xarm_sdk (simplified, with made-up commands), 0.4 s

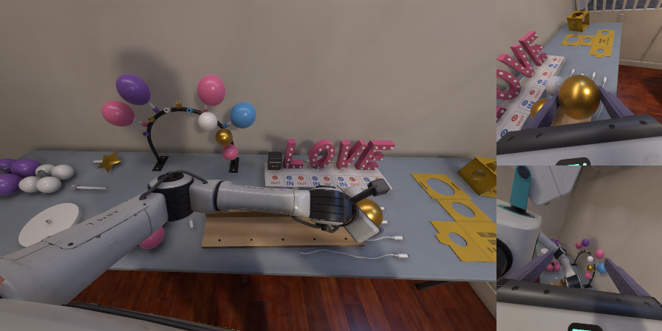R 241 -210 511, 40 92 -7, 90 -37 25, 128. L 432 -273 165, 39 -66 -64, -86 -51 0, 90. Base. Head 9 45. Camera 150 12 599, 70 11 -71, 16 -99 0
right.set_servo_cartesian([240.6, -209.9, 510.5, 105.6, -75.1, 141.5])
right.set_gripper_position(850)
left.set_servo_cartesian([432.4, -272.9, 165.0, -179.9, -50.0, -59.7])
left.set_gripper_position(597)
base.move(0.0, 0.0, 0.0)
head.move(9.0, 45.1)

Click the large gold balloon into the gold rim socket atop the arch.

right.set_servo_cartesian([240.7, -209.5, 510.6, 105.8, -75.1, 141.3])
left.set_servo_cartesian([457.9, -209.2, 238.4, -178.5, -50.5, -56.2])
left.set_gripper_position(567)
